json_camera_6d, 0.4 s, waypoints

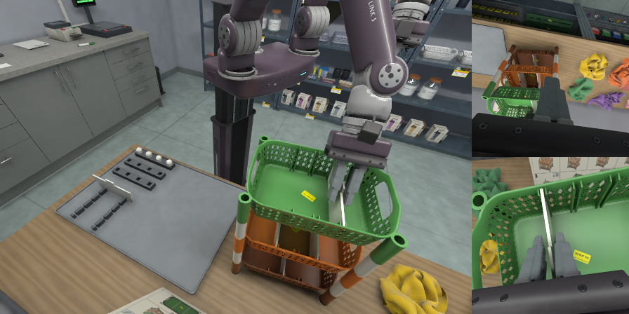R 206 77 416, -19 96 23, -96 -23 18, 18. L 386 -221 559, -21 90 39, 89 34 -29, 0. Base. Camera 680, 5 -73 -68
{"right": {"position": [0.206, 0.077, 0.416], "rotation": [-0.223, 0.187, -0.957, -0.957, -0.229, 0.179], "gripper": 0.018}, "left": {"position": [0.386, -0.221, 0.559], "rotation": [0.396, -0.290, 0.871, 0.894, 0.338, -0.294], "gripper": 0.000}, "base": [0.000, 0.000, 0.000]}

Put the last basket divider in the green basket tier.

{"right": {"position": [0.205, 0.042, 0.384], "rotation": [-0.224, 0.187, -0.957, -0.957, -0.228, 0.179], "gripper": 0.018}, "left": {"position": [0.386, -0.221, 0.559], "rotation": [0.396, -0.290, 0.871, 0.894, 0.337, -0.295], "gripper": 0.000}, "base": [0.000, 0.000, 0.000]}
